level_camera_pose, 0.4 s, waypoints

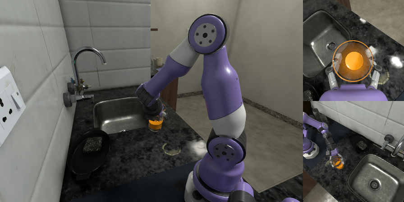R 24 333 562, 16 70 70, 93 13 -34, 62. Camera 442, 0 43 90, 100 0 0
R506583391516570570593513466062

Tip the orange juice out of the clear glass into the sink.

R491582411492561579591537480052
